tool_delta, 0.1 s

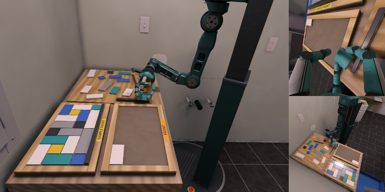R 16 480 876, -21 70 -68, 20 71 67, 47, tips 0 -26 151, 31 18 152, -29 17 153. Base. Camera 565, 3 49 87, 100 -6 0

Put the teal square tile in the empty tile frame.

R457481530500489489485t500500500i493496498m508495498 B500500500
